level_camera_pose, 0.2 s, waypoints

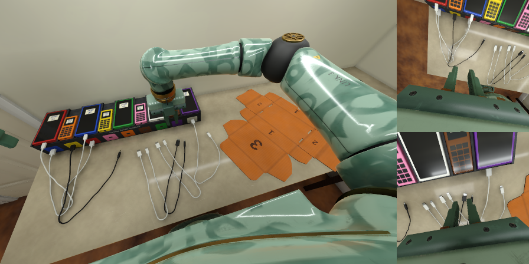R -98 388 314, 1 100 0, 95 -1 30, 20. L -401 232 130, 0 100 1, 96 0 28, 25. Base. Camera 1267, 0 83 56, 100 0 0
R475597329501600500595499530020 L400558282500600501596500528025 B500500500

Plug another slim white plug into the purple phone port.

R467603323500600500593500538020
